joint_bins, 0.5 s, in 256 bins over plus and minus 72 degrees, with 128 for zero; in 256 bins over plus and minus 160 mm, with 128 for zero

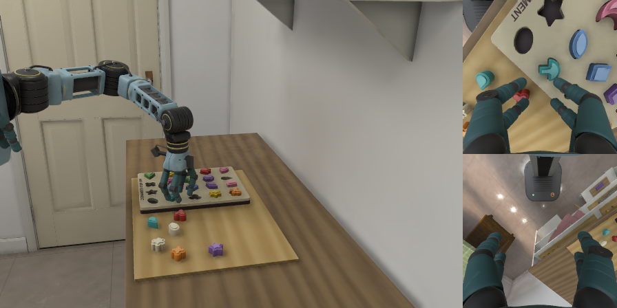R joints 119 28 -80 120 125 -97 6, 282 -37 1221, 0 0 -100, 0 100 0, 112, tips 19 -66 131, 19 66 131, -19 66 131, -19 -66 131. L joints 81 90 -95 108 -95 77 107, 388 442 963, 0 0 -100, 3 100 0, 39, tips 19 28 131, 19 -28 131, -19 -25 130, -19 25 131. Torso joints 774. Base. Camera 1051 -463 1513, -45 82 -36, 87 48 2

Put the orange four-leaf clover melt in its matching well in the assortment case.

128 128 128 128 129 128 128 255 128 128 128 128 128 128 128 128 128 128 128 128 139 93 119 115 130 129 138 69 128 126 128 128 130 128 128 130 128 128 127 128 127 128 128 128
